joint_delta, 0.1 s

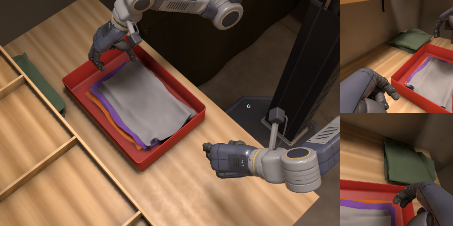R joints 13 18 2 104 -8 -93 15, 472 -321 215, -10 9 -99, 84 -53 -13, 75, tips 15 1 125, 23 90 125, 6 92 125, -10 40 66, -21 39 59. L joints 23 20 -23 93 56 -89 -13, 449 60 234, -33 -48 -81, -80 59 -3, 25, tips 15 -19 124, 16 -74 126, 6 -43 75, -10 -40 66, -21 -40 59. Torso joints 713. Base. Camera 759 272 1079, -29 -37 -88, -74 67 -4

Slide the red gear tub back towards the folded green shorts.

R445475478508444499632478t500512500i500488500m500488500r500500500l500500500 L526469501569442484511499t500500500m500500499r500500500l500500499
